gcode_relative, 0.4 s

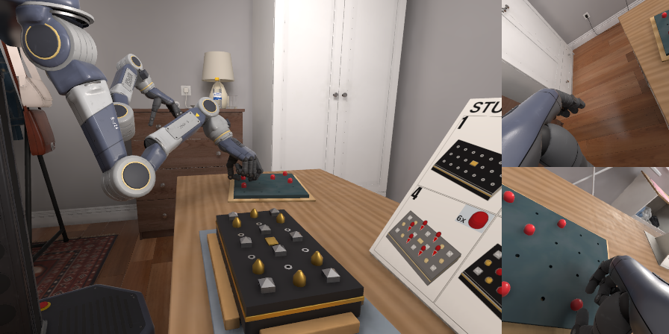R 511 -250 33, 0 -1 -100, 68 -74 1, 12, tips 17 28 106, 17 66 108, 6 43 74, -10 40 66, -21 39 60. L 401 175 194, 0 -1 -100, -100 0 0, 96, tips 15 12 123, 21 -106 124, 4 -106 125, -13 -107 122, -28 -104 102. Base. Camera 108 -942 248, 51 83 -21, 85 -52 0

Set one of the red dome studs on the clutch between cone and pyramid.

T1 G91 G1 X0.0 Y1.1 Z-18.4 A0.0 B0.0 C0.0 S11.6
